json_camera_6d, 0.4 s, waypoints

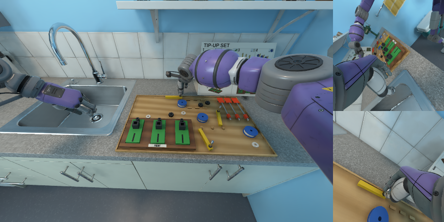R 83 -108 648, 0 72 70, 9 -69 71, 0, tips 15 43 123, 24 54 125, 5 48 123, -10 40 60. L -319 6 434, 2 44 90, -100 -1 2, 33, tips 15 -23 124, 24 -71 126, 7 -71 125, -10 -40 66. Base. Head 2 44. Camera 422, 0 -72 -69
{"right": {"position": [0.083, -0.108, 0.648], "rotation": [-0.996, -0.064, 0.064, 0.091, -0.693, 0.715], "gripper": 0.000, "thumb": [0.015, 0.043, 0.123], "index": [0.024, 0.054, 0.125], "middle": [0.005, 0.048, 0.123], "ring": [-0.010, 0.040, 0.060]}, "left": {"position": [-0.319, 0.006, 0.434], "rotation": [-0.018, 0.899, -0.438, -1.000, -0.009, 0.023], "gripper": 0.033, "thumb": [0.015, -0.023, 0.124], "index": [0.024, -0.071, 0.126], "middle": [0.007, -0.071, 0.125], "ring": [-0.010, -0.040, 0.066]}, "base": [0.000, 0.000, 0.000], "head": [0.036, 0.766]}

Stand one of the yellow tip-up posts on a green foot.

{"right": {"position": [0.075, -0.103, 0.642], "rotation": [-0.996, -0.061, 0.064, 0.089, -0.689, 0.720], "gripper": 0.000, "thumb": [0.016, 0.046, 0.122], "index": [0.023, 0.051, 0.124], "middle": [0.006, 0.047, 0.123], "ring": [-0.010, 0.041, 0.057]}, "left": {"position": [-0.319, 0.006, 0.434], "rotation": [-0.015, 0.902, -0.432, -1.000, -0.005, 0.024], "gripper": 0.033, "thumb": [0.015, -0.023, 0.124], "index": [0.024, -0.070, 0.126], "middle": [0.007, -0.071, 0.125], "ring": [-0.010, -0.041, 0.065]}, "base": [0.000, 0.000, 0.000], "head": [0.032, 0.765]}
